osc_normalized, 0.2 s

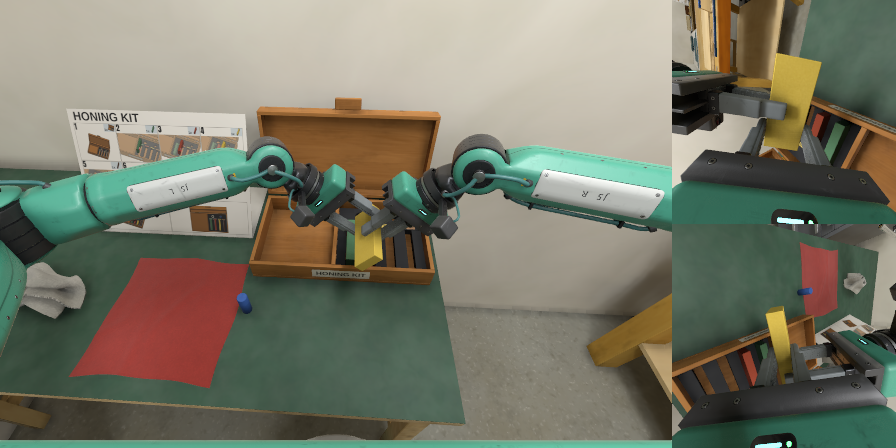R 499 -69 996, 2 65 -76, 4 76 65, 19. L 531 -54 990, -4 -77 -64, 3 64 -77, 50. Base. Head 0 48. Camera 134 -1 1435, 66 0 -75, 0 -100 0

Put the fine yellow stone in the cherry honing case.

[0.000, 0.000, 0.000, 0.000, 0.000, 0.000, 0.83, 0.002, 0.001, -0.003, 0.002, -0.005, 0.000, -0.30, 0.000, 0.000, 0.000, 0.000, 0.000]
